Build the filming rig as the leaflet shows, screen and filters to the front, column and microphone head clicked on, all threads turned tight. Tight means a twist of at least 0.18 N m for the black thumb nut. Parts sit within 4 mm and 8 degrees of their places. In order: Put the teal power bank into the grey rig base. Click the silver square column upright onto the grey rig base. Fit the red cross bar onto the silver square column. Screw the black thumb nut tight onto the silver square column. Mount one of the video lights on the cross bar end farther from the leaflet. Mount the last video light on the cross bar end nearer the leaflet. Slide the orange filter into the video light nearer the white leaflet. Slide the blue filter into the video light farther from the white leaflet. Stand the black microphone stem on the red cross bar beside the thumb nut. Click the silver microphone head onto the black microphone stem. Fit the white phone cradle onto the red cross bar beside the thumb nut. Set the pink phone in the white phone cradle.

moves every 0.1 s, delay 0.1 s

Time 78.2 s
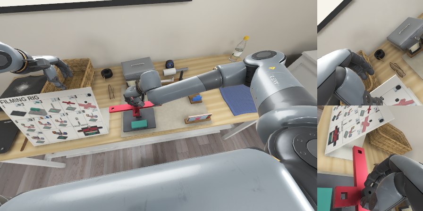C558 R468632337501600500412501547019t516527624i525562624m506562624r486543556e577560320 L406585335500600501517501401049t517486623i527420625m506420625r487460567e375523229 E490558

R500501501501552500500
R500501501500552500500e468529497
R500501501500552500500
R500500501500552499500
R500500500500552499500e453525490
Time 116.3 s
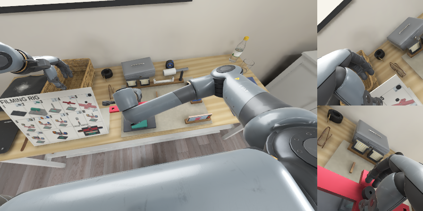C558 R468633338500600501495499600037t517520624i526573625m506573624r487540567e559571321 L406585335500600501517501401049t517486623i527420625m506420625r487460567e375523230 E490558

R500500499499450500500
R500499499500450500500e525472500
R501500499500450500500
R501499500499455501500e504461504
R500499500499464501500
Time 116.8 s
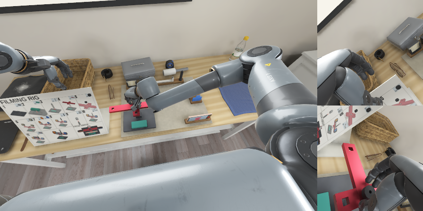C558 R468633337501600501415501553037t517520624i526573625m506573624r487540567e574556322 L406585335500600501517501401049t517486623i527420625m506420625r487460567e375523230 E490558

R500499500499469501500
R500499500499473500500e465447505
R500499502500480500500
R500499503501486500500e474470499
R501499501500488500500
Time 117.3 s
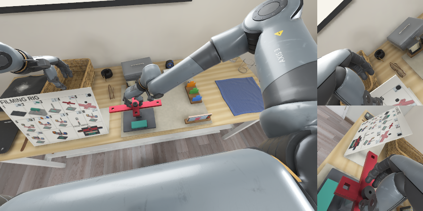C558 R468633337500600500400500500037t517520624i526573625m506573624r487540567e561531324 L406585335500600501517501401049t517486623i527420625m506420625r487460567e375523229 E490558

R501500498499487499500
R502500498500487499500
R501500500500487500500
R500500500500486500500
R500500500500476500500e499526502
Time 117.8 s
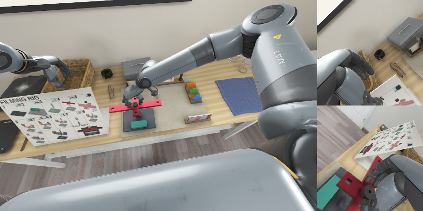C558 R468632337500600501403501476037t517520624i526573625m506573624r487540567e563538325 L406585335500600501517501401049t517486623i527420625m506420625r487460567e375523229 E490558

R500500500500463500500
R500500500500454500500e474529502
R501500500500450500500
R500500500500450499500e455515499
R500500500500450499500
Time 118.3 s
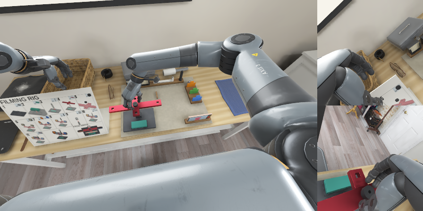C558 R468632337500600501442501419037t517520624i526573625m506573624r487540567e554552325 L406585335500600501517501401049t517486623i527420625m506420625r487460567e375523229 E490558

R500500500501450499500e450505494
R500500501501450499500
R500499502501449499500e459499488
R500500502502449499500
R500500502502450499500e472496491
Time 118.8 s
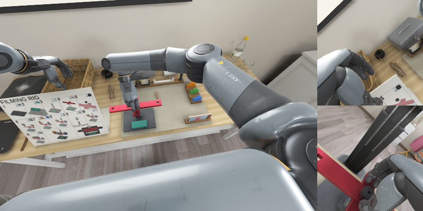C558 R469633337500600500524500403037t517520624i526573625m506573624r487540567e530556322 L406585335500600501517501401049t517486623i527420625m506420625r487460567e375523230 E490558

R500500502502450499500
R500499501501463500500
R500500501501483500500
hold
hold
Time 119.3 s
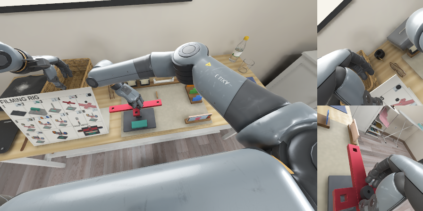C558 R469632338499600501587501451037t517520624i526573625m506573624r487540567e522554319 L406585335500600501517501401049t517486623i527420625m506420625r487460567e375523230 E490558

Rt500501500i500498500
Rt500505500i499494499m500496500
hold
Rt500505500i499494500m500496500
Rt500504500i500496500m500495500
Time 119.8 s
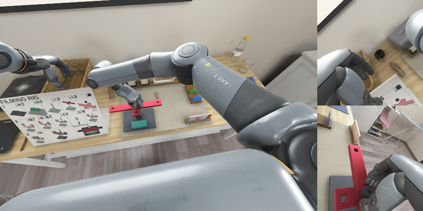C558 R469632338500600501587501451030t517524624i525569624m506571624r487540567e522554319 L406585335500600501517501401049t517486623i527420625m506420625r487460567e375523230 E490558

Rt500504500i500496500
Rt500504500i500495500m500496500
Rt500499500i500495500m500495500
Ri500501500m500498500
Rt501511497i500496498m500496498r500500499
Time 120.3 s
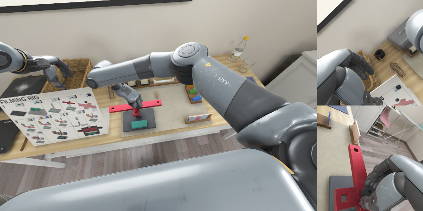C558 R469632338500600502587501451021t517527624i525564625m506565625r487540567e522554319 L406585335500600501517501401049t517486623i527420625m506420625r487460567e375523229 E490558

Rt502522494i499492497m500493497r500500497
Rt502525492i499490496m500492496
Rt501518495i499492498m500493497r500500497
Rr500500497
R501499499m500492497r500500497
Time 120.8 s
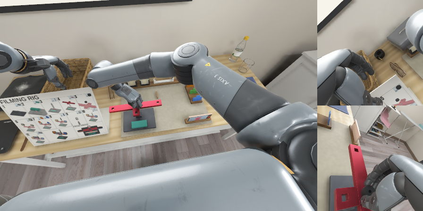C558 R469632338500600502587501451018t517529623i525563624m506565624r487540564e522554319 L406585335500600501517501401049t517486623i527420625m506420625r487460567e376523229 E490558

Rr500500497
Rt502519494i499491497r500500497
R501499499500514500500t502522493i499490497m500491496e499499501
R501500499500535500500t502518494i499492497m500492497r500501498
R501500499500547500500t502520494i499491497m500491497r500501498
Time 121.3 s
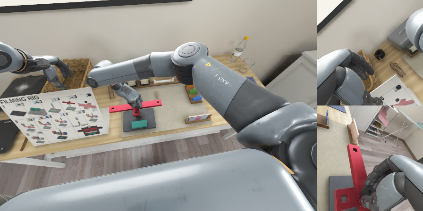C558 R469632338500600502583501444018t517529623i525563624m506565624r487540559e522554319 L406585335500600501517501401049t517486623i527420625m506420625r487460567e375523229 E490558

R501499499500550500500t502518495i499492498m500493498e524503508
R500499498500550501500m500492497r500501499
R500500498500549501500t503519494i499491497e538498511
R500500498499550501500t503518495i499492497r500501499
R499499499500550500500t503519494i499491497e546495507
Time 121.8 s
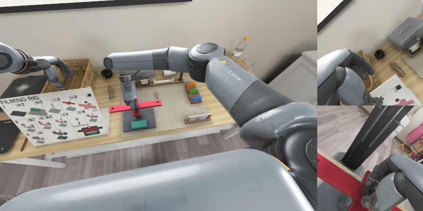C558 R469633338501600502505502400019t516529623i525563624m506565624r487542557e536555323 L406585335500600501517501401049t517486623i527420625m506420625r487460567e375523229 E490558

R499499499500550500500t502518495i499492498
R499500499500550501500t502520493i499491497m500491496e543486502
R499500499500549501500t503523492i499489496m500490496
R499500500500547501500t503525491i499488496m500489496e528472499 L499500499
R498500500500539501500
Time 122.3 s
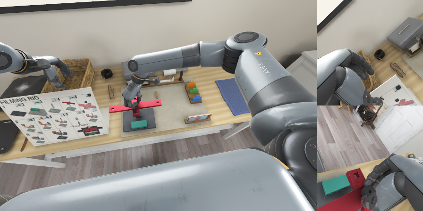C558 R468633337501600501421502438018t517529623i525562624m506564624r486542556e560549325 L406585335500600501517501401049t517486623i527420625m506420625r487460567e375523229 E490558

R499499500500526501500 L500500500
R499499500500517500500m500489495
R499500501500513500500t504523492i499490496m500490495
R499500501500512500500t503517495i499492498m500492497r500501500
R499500502500513500500t503519494i499492497
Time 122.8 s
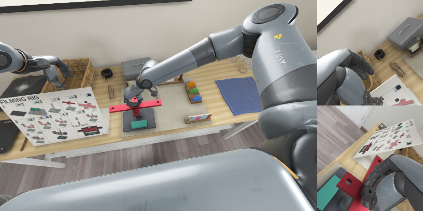C558 R468632337501600500401501483018t517529623i525562624m506564624r486542556e563535325 L406585335500600501517501401049t517486623i527420625m506420625r487460567e375523229 E490558

R499499502500513500500t502517495i499492498e490481498
R499500500500512500500t502519494i499491497
R499500499500517500500t502521493i499489497m500491496
R499500499500526501500t503523492m500490496
R499500501500532501500t504526491i499489496m500489495
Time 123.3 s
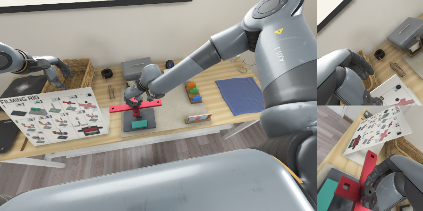C558 R468633337501600500400501509018t516528623i525562624m506564624r486543556e565535324 L406585335500600501517501401049t517486623i527420625m506420625r487460567e376523230 E490558

R499499501500538500500
R499500501501545500500t504525491e503540495
R499500502501549500500
R499499502501551500500
R500499502501551500500e469528500
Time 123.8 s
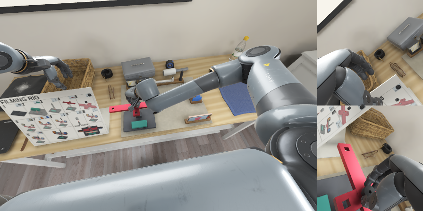C558 R468633338500600500434500575018t517529623i525562624m506564624r486543556e572559322 L406585335500600501517501401049t517486623i527420625m506420625r487460567e375523230 E490558

R500499502501550500500
R500499502500551500500e460524497
R500500502500551499500
R501499501500539499500
R501499500500519499500
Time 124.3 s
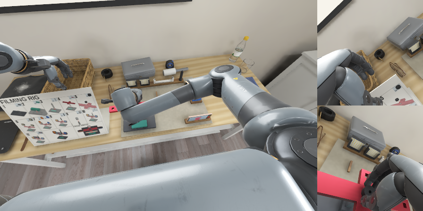C558 R468633338498600500523500597018t517529623i525562624m506564624r486543556e553574320 L406585335500600501517501401049t517486623i527420625m506420625r487460567e375523230 E490558

hold
Rt504522492i499490497m500490496
Rt503521493i499491497m500491496
Rt501511497i500495498m500495498
Rt499500500i500499500m500499500
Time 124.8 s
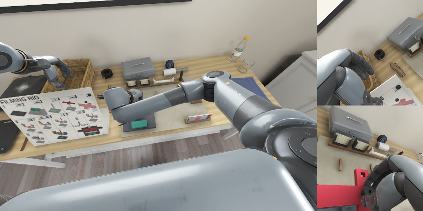C558 R468633338499600501539500592018t517529623i525563624m506564624r486543556e549577319 L406585335500600501517501401049t517486623i527420625m506420625r487460567e375523230 E490558

Rt500499500i500501500m500501500
Rt500499500i500501500m500502500
R500500500t500499500i500502500m500502500
Rt500498500i500503500m500503500
Rt500493500i501508500m500507500r500498504
Rm500505500r500499505
Rt500496500m500504500r500499505
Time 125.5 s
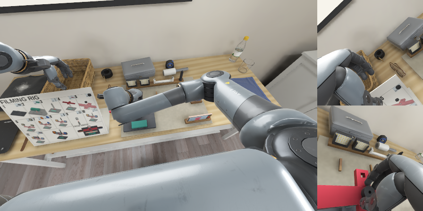C558 R468633338499600501539500592028t517524624i525567624m506569624r486543557e549577319 L406585335500600501517501401049t517486623i527420625m506420625r487460567e375523230 E490558

Rr500499506
Ri500501500
Rr500499504
R500500500500489500500
R500500500500469500500e525482508
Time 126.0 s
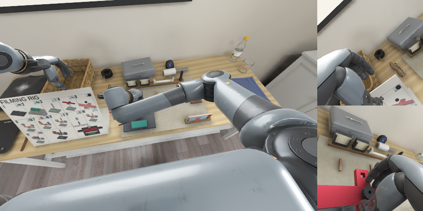C558 R468633338499600501539500592036t517520624i526573624m506573624r487541565e549577319 L406585335500600501517501401049t517486623i527420625m506420625r487460567e375523230 E490558

R501499500500455500500r500500501
R501499499500450500500e540475505
R500499499500449500500
R500500499500449501500e535473500
R500500499499450501500
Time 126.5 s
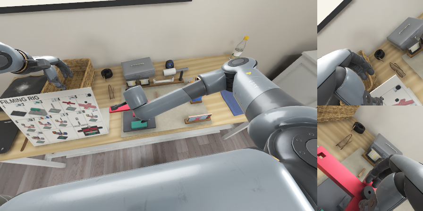C558 R467633338501600500462500593036t517520624i526573624m506573624r487541567e566566322 L406585335500600501517501401049t517486623i527420625m506420625r487460567e375523230 E490558

R501499499499450500500
R501499499499453500500e504462504
R500499500499461501500
R500499499499466501500e478451506
R500499499500471501500
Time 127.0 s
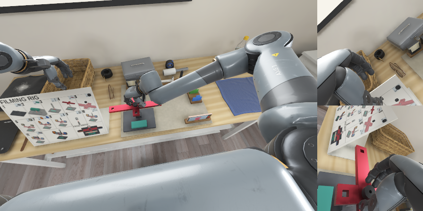C558 R468633337501600500404501530036t517520624i526573624m506573624r487541567e572547323 L406585335500600501517501401049t517486623i527420625m506420625r487460567e375523229 E490558

R500499502500481500500
R501500503500488499500e471465498
R501499502500491500500e483486499
R500500498500490500500
R501500499500489500500
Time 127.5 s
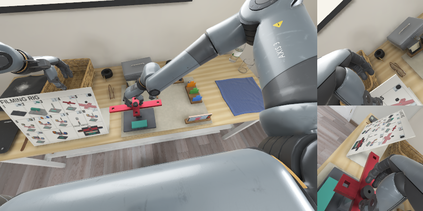C558 R468633338500600500400500494036t517520624i526573624m506573624r487541567e558527324 L406585335500600501517501401049t517486623i527420625m506420625r487460567e376523230 E490558

R502500500500490500500
R501499500500490500500
R500500499500489499500
R499500500500488499500
R500500500500477500500
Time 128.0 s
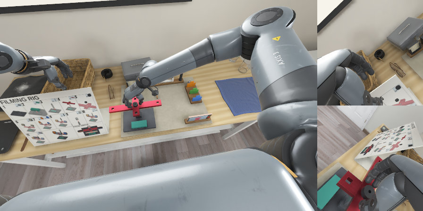C558 R468633338501600501403501474036t517520624i526573624m506573624r487541567e563539325 L406585335500600501517501401049t517486623i527420625m506420625r487460567e375523230 E490558

R501500500500462500500e487530502
R501500500500454500500
R500499500500451500500
R500500500500449499500e454515499
R500500500500449499500
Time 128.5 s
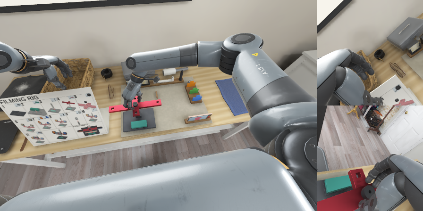C558 R468632337500600501435501424036t517520624i526573624m506573624r487541567e554552325 L406585335500600501517501401049t517486623i527420625m506420625r487460567e375523229 E490558

R500500500500450499500e451504493
R500500501501450499500
R500500502502449499500
R500500502502450499500e466497489
R500500502501450499500
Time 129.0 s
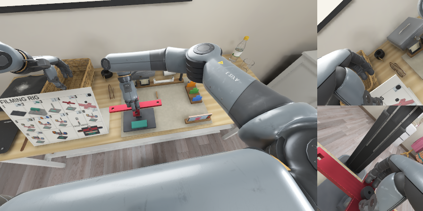C558 R469632338500600501534501406036t517520624i526573624m506573624r487541567e530556322 L406585335500600501517501401049t517486623i527420625m506420625r487460567e375523229 E490558

R500499502501450499500e481492493
R499500501502465500500
R500500501502485500500
hold
hold
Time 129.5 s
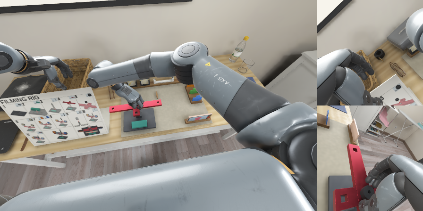C558 R469633338499600501587501450036t517520624i526573624m506573624r487541567e522554319 L406585335500600501517501401049t517486623i527420625m506420625r487460567e375523230 E490558

Rt500502500m500499500
Rt500506500i500496500m500495500
hold
Rt500505500i500496500m500495500
Rt500504500i500496500m500495500
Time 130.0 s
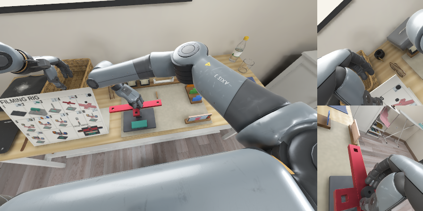C558 R469633338500600502587501450028t517525624i526569624m506569624r487541567e522554319 L406585335500600501517501401049t517486623i527420625m506420625r487460567e375523230 E490558

Rt500499500i500496500m500496500
Rt500499500i500496500m500495500
Ri500496500m500498500
Ri500496500m500501500
Ri500496500m500501500
Rt500503500i500499500m500499500
Rt501512497i500496498m500494498r500500498
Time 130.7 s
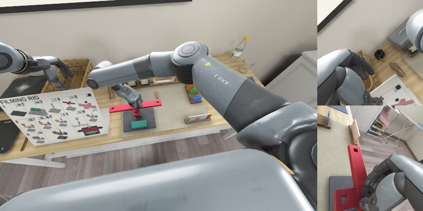C558 R469633338500600502587501450023t517524624i525563625m506565625r487541567e522554319 L406585335500600501517501401049t517486623i527420625m506420625r487460567e375523230 E490558

Rt501516496i500494498m500492497r500500497
Rt501513497m500494498
R500499500t501514496i499493498m500493497r500500497
Rt502517496i499492498m500492497r500500497
R500500500500501500500t502517495
R500500500500515500500t502518495i499491497m500490496r500500497
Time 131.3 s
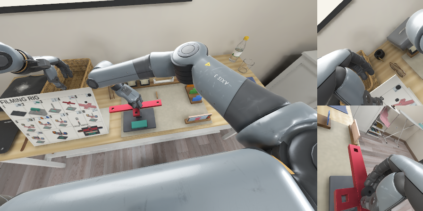C558 R469633338500600502587501450019t517528623i525563624m506564624r487541562e522554319 L406585335500600501517501401049t517486623i527420625m506420625r487460567e375523229 E490558

R500499499500534500500
R501500499500544500500r500500497e516503505
R501500499500547501500
R500499499500548501500r500501498e528501511
R500499499499547500500t503521494i499490497m500489496
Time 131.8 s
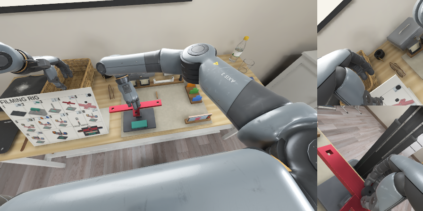C558 R469633338500600502542502409019t516528623i525562624m506563624r487541558e528556321 L406585335500600501517501401049t517486623i527420625m506420625r487460567e375523229 E490558

R500499499499547500500t503523492i499488496m500488495r500501499e539498509
R499499499500547501500t503521494i499490497m500489496r500501499
R500499499500533501500t503523492i499488496m500488495r500501499
Rt502519494i499490497m500490496
R499499500500502500500t503518494i499491497m500490496
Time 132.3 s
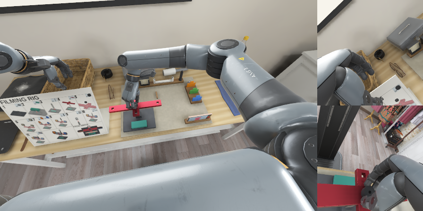C558 R468633337500600501461501408018t516528623i525562624m506563625r486543557e548555325 L406585335500600501517501401049t517486623i527420625m506420625r487460567e375523229 E490558

Rt504521494i499490497m500489496
R500499500500501500500t504525492i499488496m500488495
R500500500500516500500m500488495e514494501
R499501500500538500500t503525491
R499500499500549500500t503520494i499490497m500490496e537480500
